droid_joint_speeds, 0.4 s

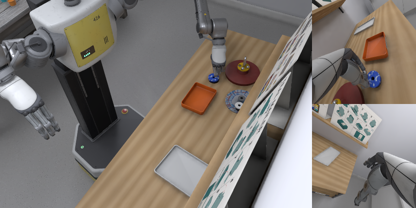R joints 59 116 -29 110 -71 77 -157, 443 -409 496, 0 0 -100, 100 0 0, 104, tips 9 -10 133, 25 112 135, 7 113 135, -11 113 131. L joints 21 91 -50 122 83 -26 -15, 497 411 57, 5 1 -100, -66 75 -2, 3, tips 17 -36 122, 19 -63 123, 7 -47 71, -11 -44 63. Torso joints 729. Base. Camera 1070 -522 1187, -46 41 -78, 73 68 -7

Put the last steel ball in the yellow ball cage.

[0.00, 0.00, 0.00, 0.00, 0.00, 0.00, 0.00, 0.00, 0.000, 0.000, 0.000, 0.000, 0.000, 0.000, 0.000, 0.000, 0.000, 0.000, 0.000, 0.000, -0.02, 0.23, 0.15, -0.13, 0.61, 0.16, -1.15, 1.00, 0.000, 0.000, 0.000, 0.000, 0.000, 0.000, 0.000, -0.001, -0.005, 0.000, -0.005, -0.005, 0.000, 0.000, 0.000, 0.000]
